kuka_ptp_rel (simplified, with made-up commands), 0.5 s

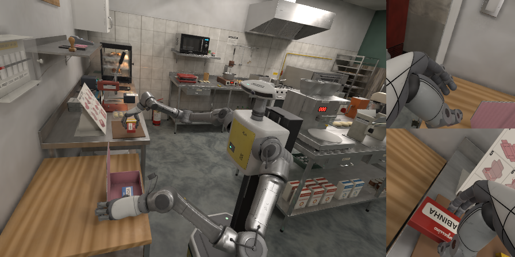R joints 31 62 -8 102 55 -83 24, 665 -508 175, 0 -1 -100, 100 -3 0, 51, tips 13 18 134, 25 84 135, 7 85 135, -12 85 131. L joints 35 42 -27 104 26 -49 92, 779 207 185, 43 -70 -57, -89 -44 -14, 35, tips 14 -25 134, 25 -76 135, 7 -76 135, -12 -76 132. Torso joints 647. Base. Camera 731 831 785, -33 -85 -40, -94 31 13

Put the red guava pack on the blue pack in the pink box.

R: PTP_REL {A1 6.03, A2 -6.76, A3 -8.24, A4 8.99, A5 -7.04, A6 -7.46, A7 12.87}
R: GRIP(35.6)
R: SET_thumb({thumb_x 0.0, thumb_y 0.0, thumb_z 0.9})
R: SET_ring({ring_x 1.0, ring_y 0.7, ring_z -0.1})
L: GRIP(35.0)
